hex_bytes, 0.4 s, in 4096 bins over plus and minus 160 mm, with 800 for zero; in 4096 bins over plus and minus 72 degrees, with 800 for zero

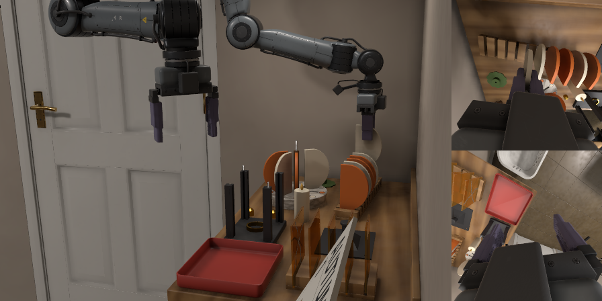R -81 191 971, 0 100 0, -94 0 -34, 94. L 398 316 1482, 1 100 0, -44 0 -90, 12. Base. Camera 1310, -1 23 97, 100 3 0

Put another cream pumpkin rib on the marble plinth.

8008008008008008000006AB8E33E8818863893FFF800800800
